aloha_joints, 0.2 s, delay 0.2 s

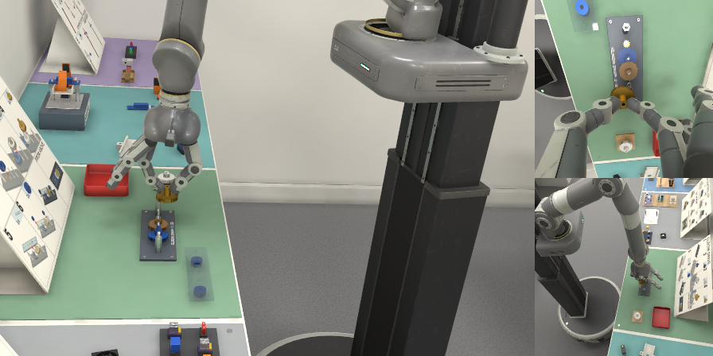R joints 14 52 -1 121 12 4 -11, 470 -114 864, 4 -2 -100, 95 -31 5, 8, tips 0 -18 176, 30 108 169, 0 14 178, -30 110 169. Torso joints 936. Camera 749 1143 1502, -33 -84 -43, -94 33 10
[0.248, 0.913, -0.023, 2.118, 0.204, 0.077, -0.190, 0.05, 0.000, -0.018, 0.176, 0.030, 0.108, 0.169, 0.000, 0.014, 0.178, -0.030, 0.110, 0.169, 0.936]

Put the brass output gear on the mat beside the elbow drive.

[0.404, 0.971, 0.040, 2.227, 0.532, -0.121, -0.104, 0.00, 0.000, -0.007, 0.171, 0.030, 0.098, 0.175, 0.000, -0.004, 0.170, -0.030, 0.108, 0.170, 0.935]
